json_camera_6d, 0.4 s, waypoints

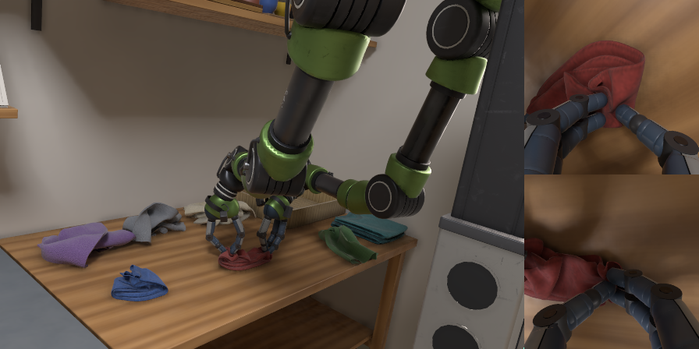R 13 205 1323, -26 96 8, 63 11 77, 0, tips 0 -4 144, 12 4 147, -12 3 147. L -92 197 1265, 12 96 25, -99 12 -2, 8, tips 0 13 146, 12 -13 147, -12 -13 147. Base. Camera 533, 13 -96 -23
{"right": {"position": [0.013, 0.205, 1.323], "rotation": [-0.734, -0.253, 0.630, 0.626, 0.110, 0.772], "gripper": 0.000, "thumb": [0.000, -0.004, 0.144], "index": [0.012, 0.004, 0.147], "middle": [-0.012, 0.003, 0.147]}, "left": {"position": [-0.092, 0.197, 1.265], "rotation": [0.048, 0.243, -0.969, -0.992, 0.123, -0.018], "gripper": 0.008, "thumb": [0.000, 0.013, 0.146], "index": [0.012, -0.013, 0.147], "middle": [-0.012, -0.013, 0.147]}, "base": [0.000, 0.000, 0.000]}

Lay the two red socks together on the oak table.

{"right": {"position": [0.013, 0.204, 1.324], "rotation": [-0.734, -0.255, 0.629, 0.627, 0.103, 0.772], "gripper": 0.000, "thumb": [0.000, 0.019, 0.129], "index": [0.012, -0.018, 0.135], "middle": [-0.012, -0.019, 0.135]}, "left": {"position": [-0.088, 0.197, 1.265], "rotation": [0.048, 0.243, -0.969, -0.992, 0.124, -0.018], "gripper": 0.000, "thumb": [0.000, -0.012, 0.132], "index": [0.012, 0.007, 0.138], "middle": [-0.012, 0.008, 0.138]}, "base": [0.001, 0.000, -0.001]}
